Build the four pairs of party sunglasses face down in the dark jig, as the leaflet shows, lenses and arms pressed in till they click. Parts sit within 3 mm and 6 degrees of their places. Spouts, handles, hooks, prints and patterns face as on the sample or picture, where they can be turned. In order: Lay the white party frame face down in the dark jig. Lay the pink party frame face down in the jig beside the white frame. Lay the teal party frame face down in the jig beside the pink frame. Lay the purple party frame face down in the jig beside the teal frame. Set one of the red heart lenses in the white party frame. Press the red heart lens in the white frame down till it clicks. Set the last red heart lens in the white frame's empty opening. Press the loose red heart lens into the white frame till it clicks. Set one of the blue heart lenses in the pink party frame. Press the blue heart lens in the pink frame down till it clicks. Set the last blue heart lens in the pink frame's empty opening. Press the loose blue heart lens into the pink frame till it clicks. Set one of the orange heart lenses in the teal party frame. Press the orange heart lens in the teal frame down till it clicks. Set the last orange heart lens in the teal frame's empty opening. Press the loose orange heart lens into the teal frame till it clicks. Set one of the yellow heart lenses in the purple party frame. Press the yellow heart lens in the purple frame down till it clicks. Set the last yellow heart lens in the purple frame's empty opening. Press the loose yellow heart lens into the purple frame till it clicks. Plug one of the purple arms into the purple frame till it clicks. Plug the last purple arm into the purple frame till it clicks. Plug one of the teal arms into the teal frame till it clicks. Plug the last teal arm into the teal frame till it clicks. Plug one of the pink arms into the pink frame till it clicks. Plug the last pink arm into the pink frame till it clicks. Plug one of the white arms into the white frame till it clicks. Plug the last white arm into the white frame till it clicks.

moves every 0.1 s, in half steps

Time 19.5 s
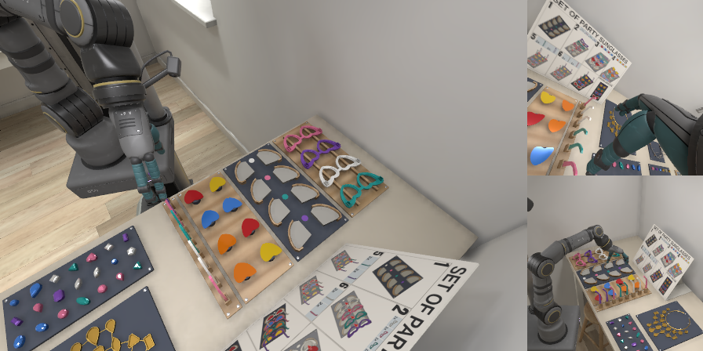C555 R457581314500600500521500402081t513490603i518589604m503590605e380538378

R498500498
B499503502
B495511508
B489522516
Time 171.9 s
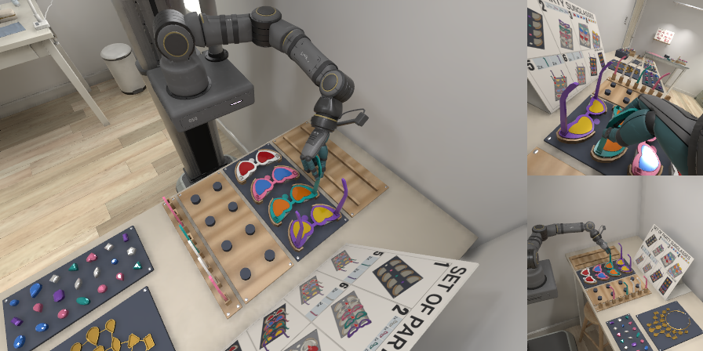C555 R535626343525589462416500445000t515532605i514545606m506538553e503582444

Rt501498500i500502500
Ri500502500
Rt500495500i499507500m500500501
Rt498492499i499508499m500499504
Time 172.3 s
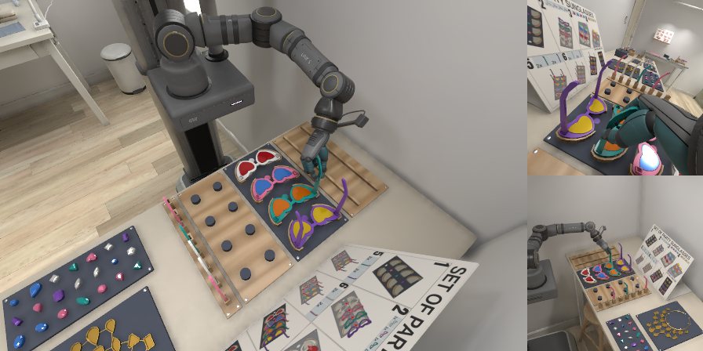C555 R535627343525589462416500446001t516529605i514548606m506538553e503582443

Rt498494500m500500505
Rt498498500i499503500m500499505
R498496500500502500500m499501503
R494486507500510500500t499501500m499500502
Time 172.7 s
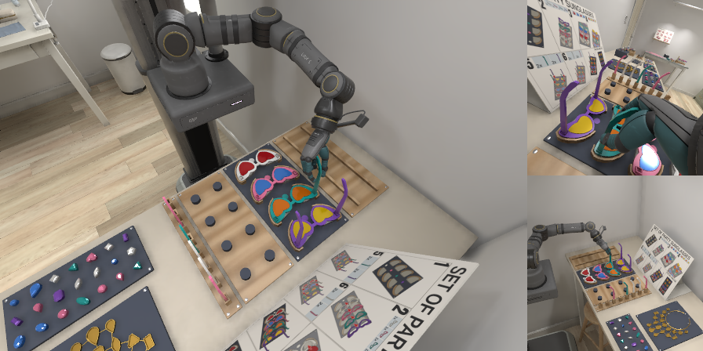C555 R535627343524589462416500446009t514524605i513554606m506537559e503582443

R489470514500518500500m500500502
R486448519500516500500m500500502
R484428519
R480404516m500500501e493462521
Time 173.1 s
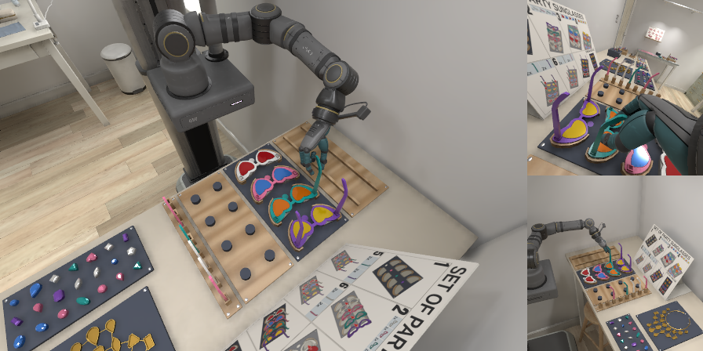C555 R533620345521589460412500452008t513525604i513554606m505537561e503579445

R472392506m500500501e495458513
R440412483
R409444458m500499501
R382476440502498500500
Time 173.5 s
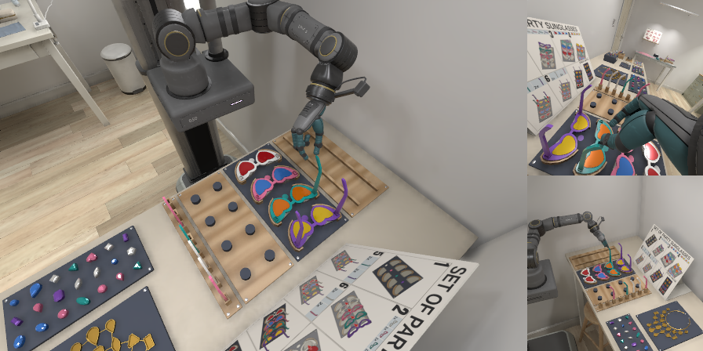C555 R526606344521589461412500452008t513525604i513554606m505537562e502573447

R372494429
R368502429
R367506426e501474459
R367506426500498502500e500474451
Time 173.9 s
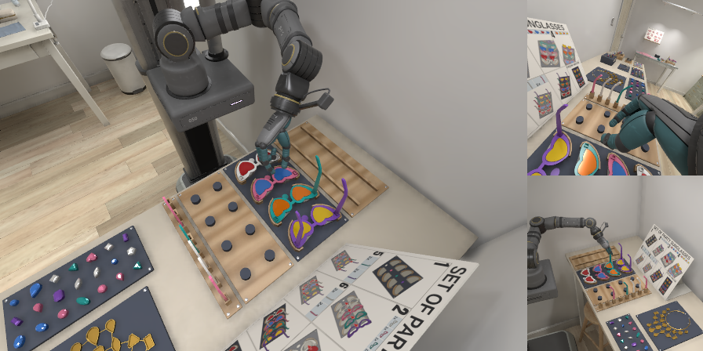C555 R506606333522590462412501452008t513525604i513554606m505536562e502567443

R367506426e497466440
R365506426500498500500e492458431
R365506426500498500500e487454419
R364508428e482456412
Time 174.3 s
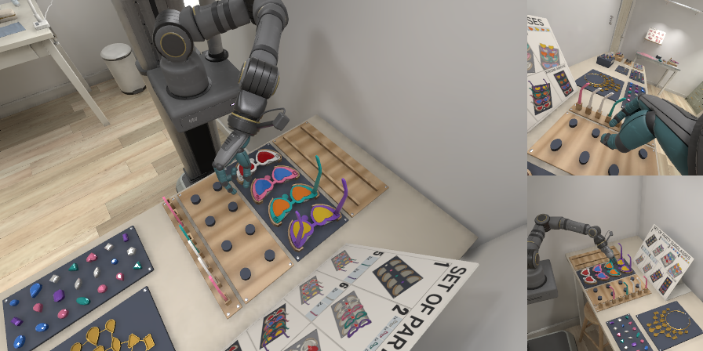C555 R485607321522590462413501450008t513525604i513554606m505536562e501561432

R366508428e473456406
R369512427500498500500e466458401
R376524428
R406556441
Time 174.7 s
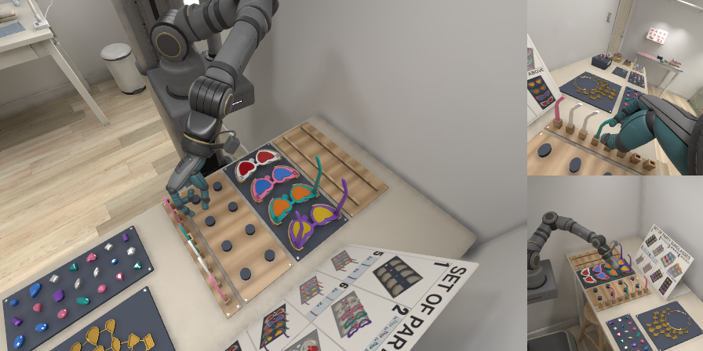C555 R464609309522590463414501450008t513525604i513554606m505536562e496554416

R444590455
R480602467
R504594474
R511570480
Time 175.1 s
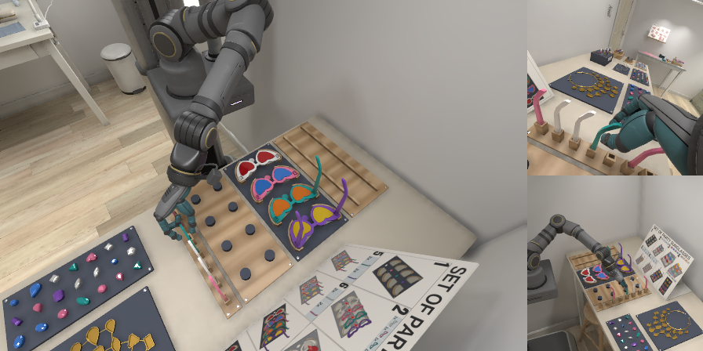C555 R458623303522590463414501449008t513525604i513554606m505536562e494557406

R510548484
R506528489
hold
hold
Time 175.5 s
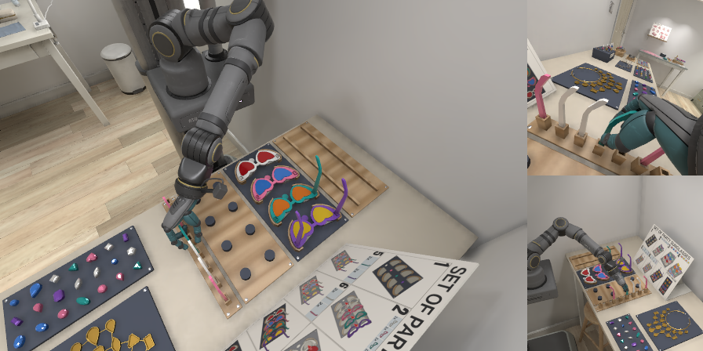C555 R460629301522590463414500450008t513525604i513554606m505536562e494561403

hold
hold
Rt500505500i501494500
hold
Ri501493500
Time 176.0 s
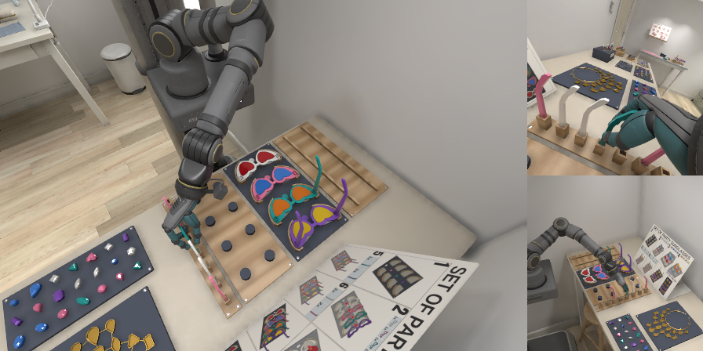C555 R460629301522590463414500450002t513528605i514549606m505536562e494561403

Rt500505500i501493500
Rt499504500i500494499
Rt499505500i500495499
R498492500t500502499
